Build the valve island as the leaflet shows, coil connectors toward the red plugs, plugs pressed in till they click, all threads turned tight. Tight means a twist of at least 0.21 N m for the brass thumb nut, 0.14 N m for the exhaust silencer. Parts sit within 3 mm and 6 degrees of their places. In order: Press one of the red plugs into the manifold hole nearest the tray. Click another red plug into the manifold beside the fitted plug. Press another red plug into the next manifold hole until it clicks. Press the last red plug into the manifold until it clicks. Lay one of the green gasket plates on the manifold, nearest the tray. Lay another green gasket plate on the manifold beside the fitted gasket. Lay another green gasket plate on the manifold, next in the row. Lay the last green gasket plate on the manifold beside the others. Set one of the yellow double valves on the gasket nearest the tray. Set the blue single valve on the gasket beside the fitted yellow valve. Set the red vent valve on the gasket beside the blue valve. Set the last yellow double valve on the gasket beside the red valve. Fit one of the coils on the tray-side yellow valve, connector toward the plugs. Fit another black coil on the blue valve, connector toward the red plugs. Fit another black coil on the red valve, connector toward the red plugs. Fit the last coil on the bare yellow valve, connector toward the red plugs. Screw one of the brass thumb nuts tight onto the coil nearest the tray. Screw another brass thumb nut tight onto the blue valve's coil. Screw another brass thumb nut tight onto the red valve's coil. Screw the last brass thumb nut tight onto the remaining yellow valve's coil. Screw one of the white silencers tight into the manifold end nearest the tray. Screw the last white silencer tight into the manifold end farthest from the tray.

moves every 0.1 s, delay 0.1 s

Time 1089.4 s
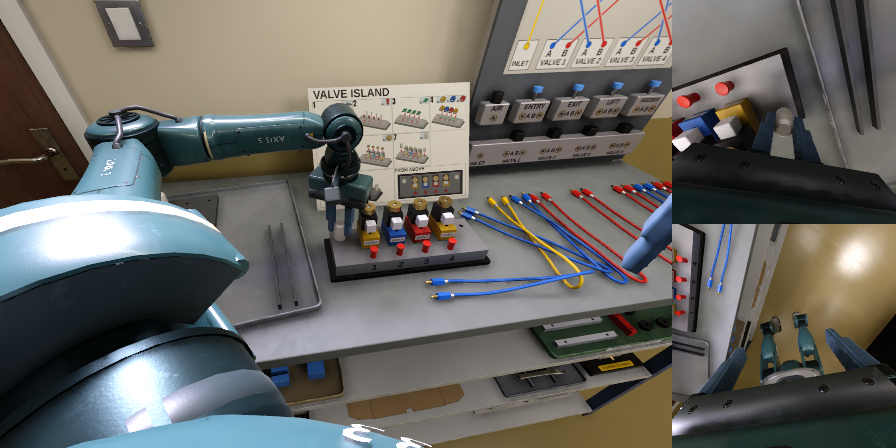C540 R566539277500600501570501428110e605497214 L502596364502600501412501547025e428543344 E546540

L501500500500555500500
L501500500500555500500
L501500500500555500500
L501500499500555500500
L501500499501555500500e499498500
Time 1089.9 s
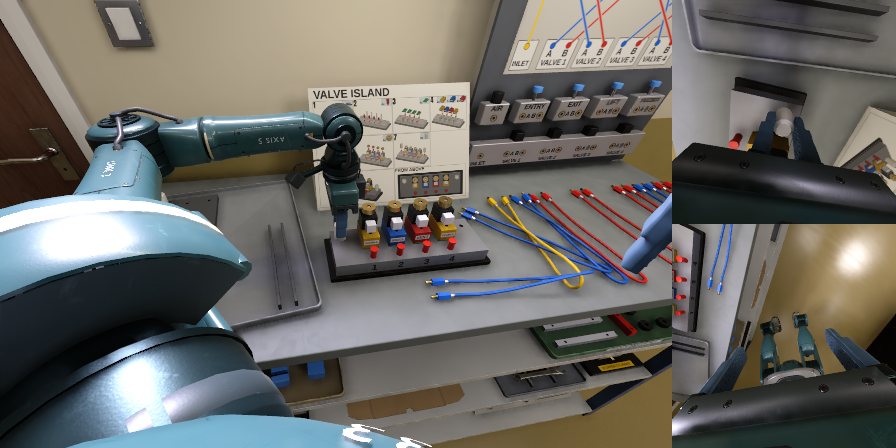C540 R566539277500600501570501428110e605497214 L502596364502600500495500600025e429543344 E546540

L501500499501555500500
L501500499501555500500
L501500499500555500500
L501500499500555500500
L501500499501555500500
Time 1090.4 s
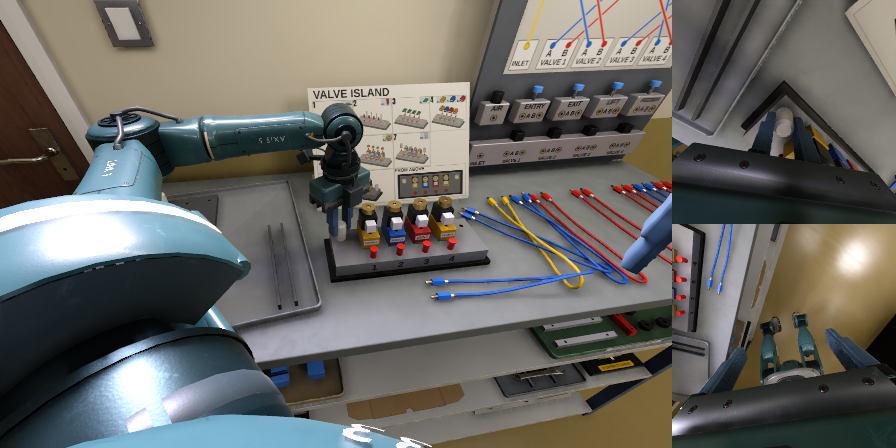C540 R566539277500600501570501428110e605497214 L502596364501600500583499556025e429543344 E546540

L501500498500554500500e498497500
L500500498500555500500
L500500498500555500500
L500500498500555500500
L500500498500555500500
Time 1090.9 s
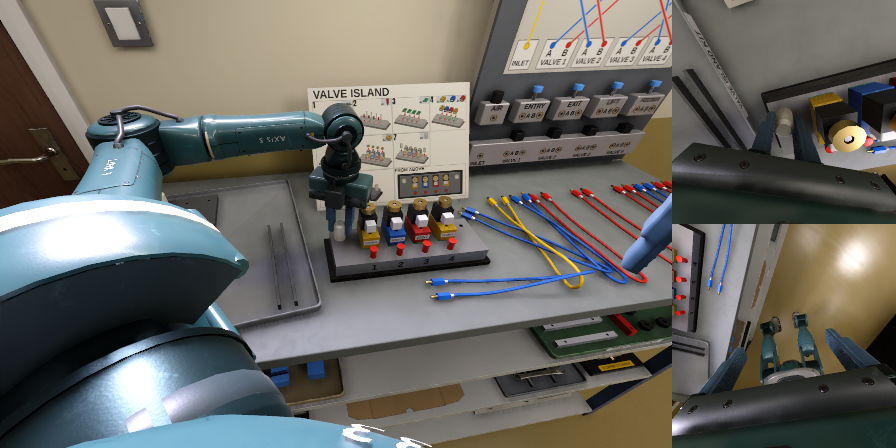C540 R566539277500600501570501428110e604497214 L502596364501600501591499458025e429543344 E546540

L500500499500551500500
L500500499500532500500
hold
hold
hold
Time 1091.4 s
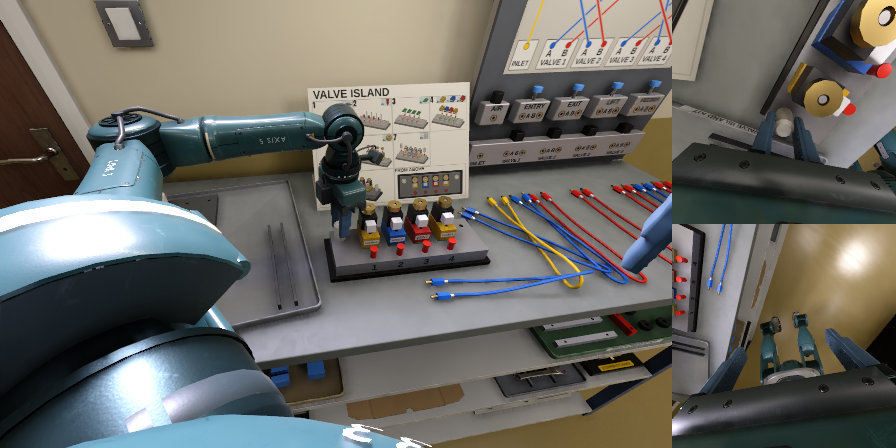C540 R566539277500600501570501428110e604497214 L503596364501600501542500409025e429543344 E546540

L499500499500500500510
L499500499500500500509
hold
hold
L500500500500488500500
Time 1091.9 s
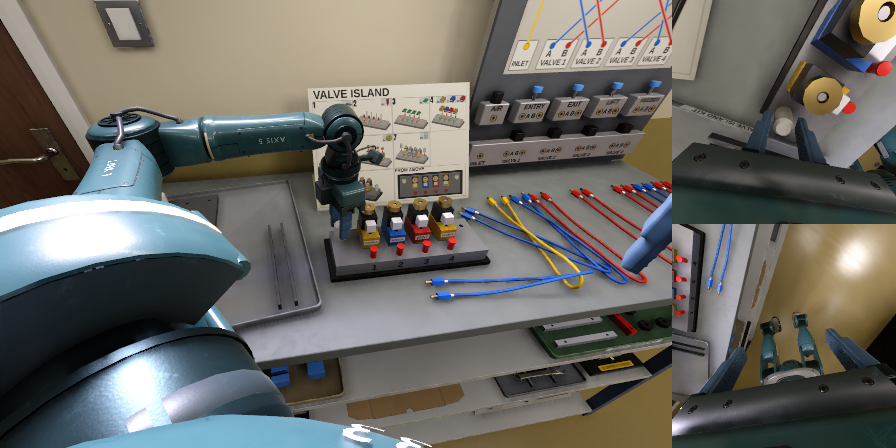C540 R566539277500600501570501428110e605497214 L502596364501600501542500409034e429543344 E546540

L500500500500466500500
L500500500500450500500
L501500500500446499500e499498500
L501500500500445499500
L500500500500445500500
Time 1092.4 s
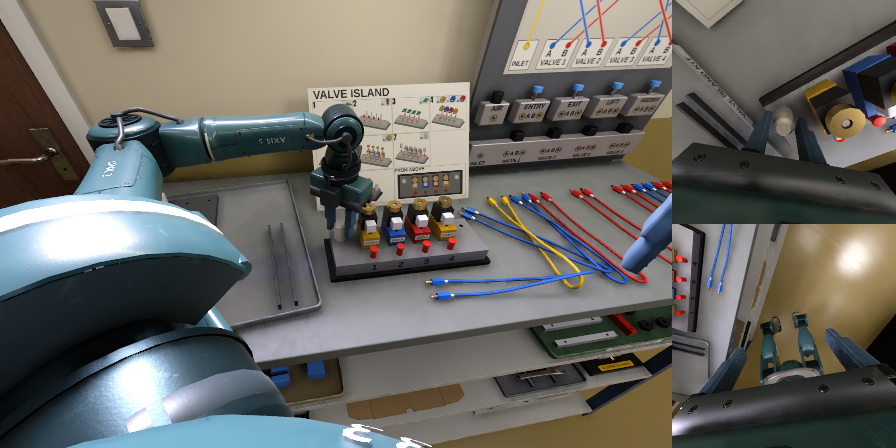C540 R566539277500600501570501428110e604497214 L502597364502600501588499452034e429543344 E546540

L499500500499446500500
L500500500500445500500
L500500500500445500500
L500500500500446500500e499498500
L500500500500445500500
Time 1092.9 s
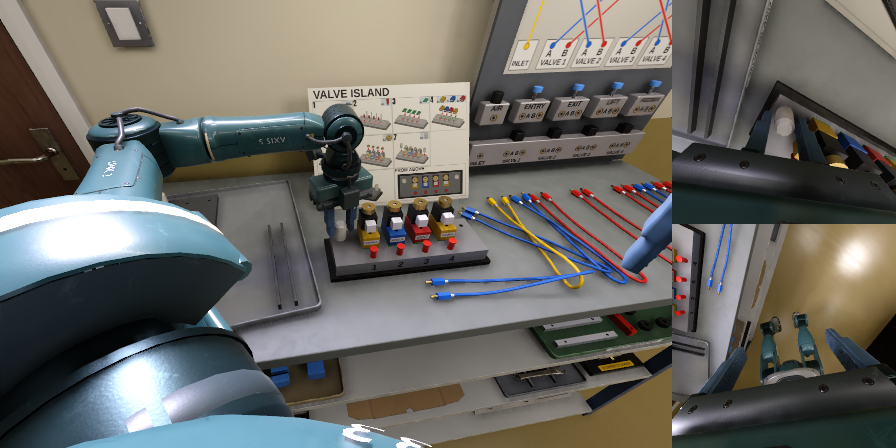C540 R566539277500600501570501428110e605497214 L502596364501600501586498551034e429543344 E546540

L500500500500445500500
L500500500500445500500
L500500500500446499500
L500500500500446499500
L500500500500445500500e501497501
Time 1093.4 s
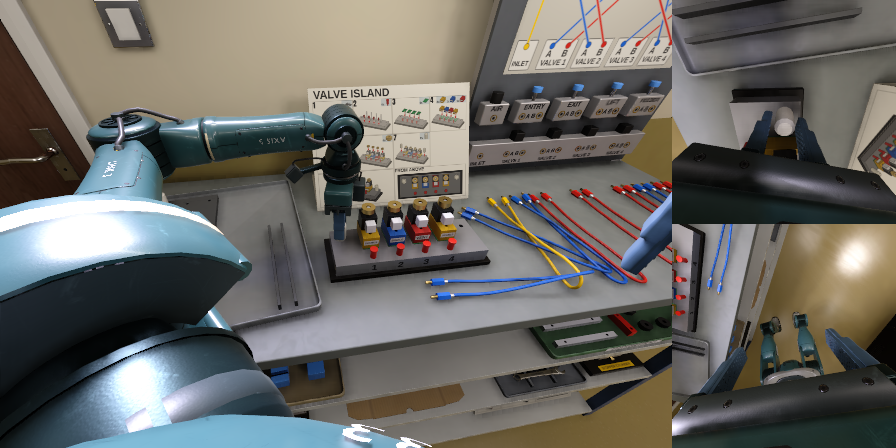C540 R566539277500600501570501428110e604497214 L502597364502600501501499600034e428544344 E546540

L500500500500445500500
L500499500500445500500
L500500500500445500500
L500500500500446500500
L500500500500446500500
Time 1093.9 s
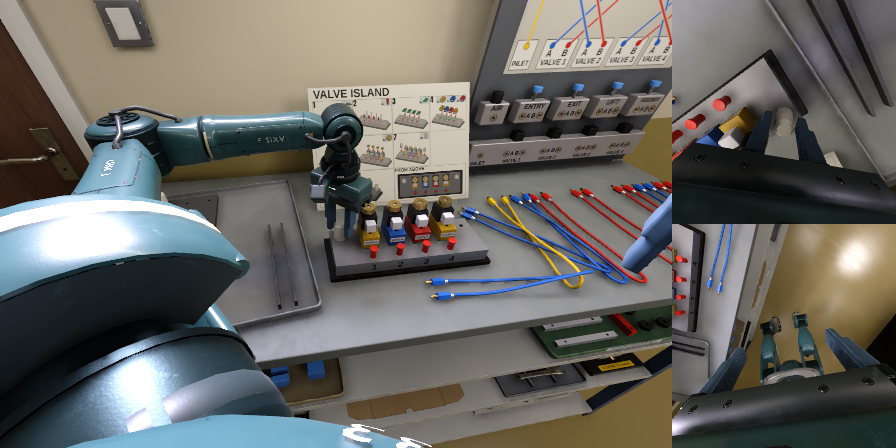C540 R566539277500600501570501428110e605497214 L502596364502600501414501552034e428543344 E546540

L500500500500445500500
L500500500500445500500
L500500500500445500500
L500500500500458500500e499498500
L500500500500480500500
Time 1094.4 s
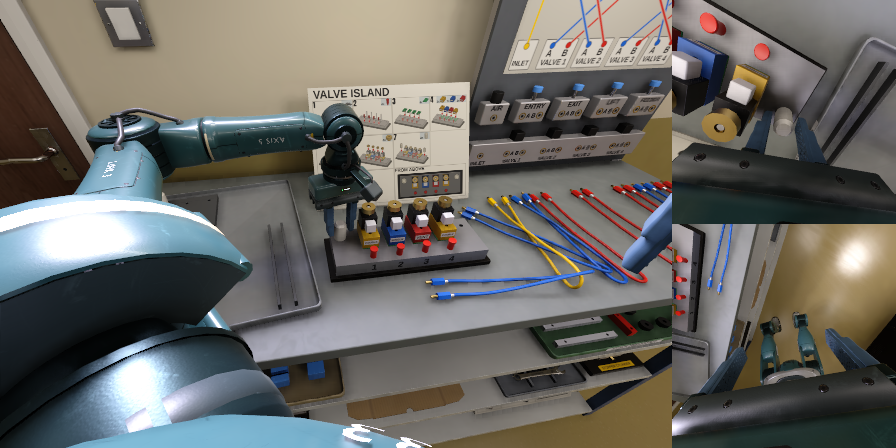C540 R566539277500600501570501428110e604497214 L502596364501600501411502454034e429544344 E546540

L500500500500495500485
hold
hold
hold
L500500500499513500500
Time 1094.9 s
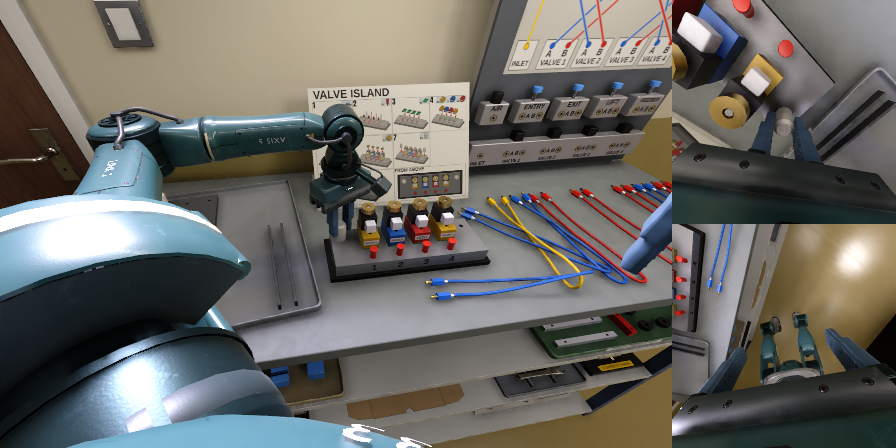C540 R566539277500600501570501428110e604497214 L502596364501600501421502438025e429543344 E546540

L500500500499535500492
L500500500500550500500
L500500500500555500500
L500500500500556500500
L500500500500556500500
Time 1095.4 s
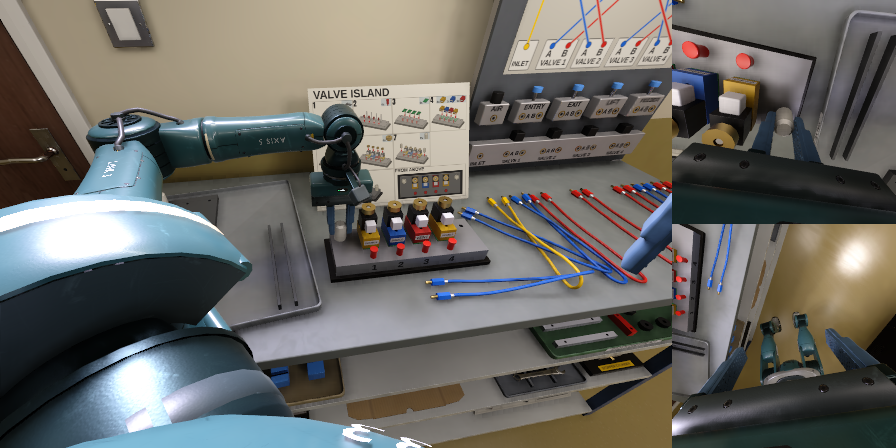C540 R566539277500600501570501428110e605497214 L502597364502600501400502499025e429544344 E546540

L500500500500556500500e499498500
L500500500500556500500
L501500500500556500500
L501500500500557500500
L501500500500556500500
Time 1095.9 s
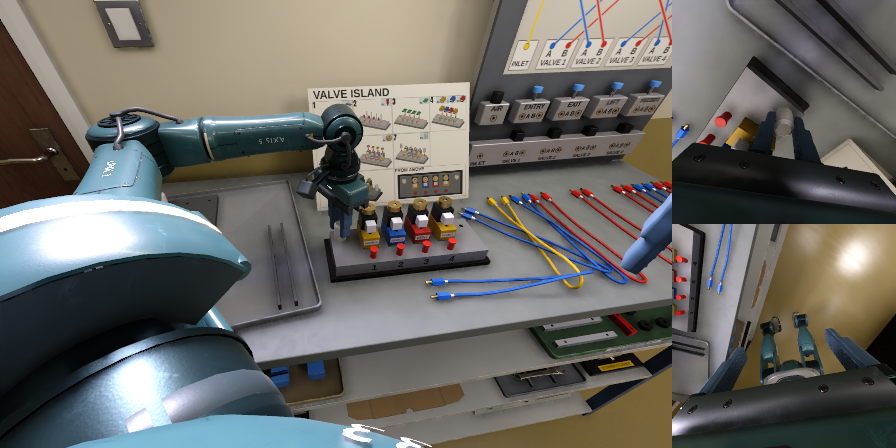C540 R566539277500600501570501428110e605497214 L502597364502600500450500586025e428543344 E546540

L501500499500556500500
L501500499500556500500e501497501
L501500499500557500500
L501500499500557500500
L501500499500556500500
